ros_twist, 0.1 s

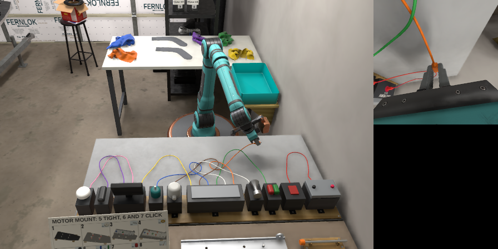R 596 296 90, -14 52 -84, -97 -25 1, 13. Camera 1807 1 1209, -76 -6 -65, -9 100 1

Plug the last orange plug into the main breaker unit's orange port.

twist: {linear: {x: 0.199, y: 0.100, z: -0.001}, angular: {x: 0.01, y: 0.04, z: -1.62}}
gripper: {position: 0.000}
